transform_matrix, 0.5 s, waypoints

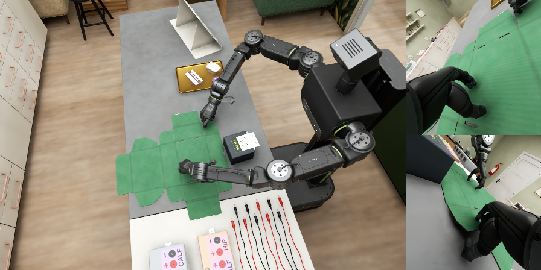R 552 -175 5, 17 17 -97, 69 68 24, 28, tips 13 11 90, 13 68 91, 5 37 62, -9 33 55, -18 32 50. L 694 63 15, 1 0 -100, -57 82 -1, 48, tips 12 -9 104, 20 -70 105, 5 -69 105, -8 -33 56, -18 -33 50. Base. Camera 679 547 1156, -6 -50 -86, -98 20 -4
right matrix: -0.704 0.689 0.174 0.552 0.710 0.683 0.171 -0.175 -0.001 0.244 -0.970 0.005; gripper: 0.028; thumb: 0.013 0.011 0.090; index: 0.013 0.068 0.091; middle: 0.005 0.037 0.062; ring: -0.009 0.033 0.055; little: -0.018 0.032 0.050
left matrix: -0.819 -0.574 0.010 0.694 -0.574 0.819 -0.004 0.063 -0.006 -0.008 -1.000 0.015; gripper: 0.048; thumb: 0.012 -0.009 0.104; index: 0.020 -0.070 0.105; middle: 0.005 -0.069 0.105; ring: -0.008 -0.033 0.056; little: -0.018 -0.033 0.050
base: 0.000 0.000 0.000

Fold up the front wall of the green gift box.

right matrix: -0.701 0.692 0.174 0.543 0.713 0.678 0.179 -0.122 0.005 0.250 -0.968 0.005; thumb: 0.013 0.011 0.091; index: 0.013 0.067 0.091; middle: 0.006 0.037 0.063
left matrix: -0.818 -0.575 -0.001 0.693 -0.575 0.818 0.001 0.063 0.000 0.002 -1.000 -0.001; gripper: 0.049; thumb: 0.014 -0.011 0.104; middle: 0.006 -0.076 0.106; ring: -0.009 -0.034 0.056; little: -0.018 -0.033 0.051
base: 0.001 0.001 0.000
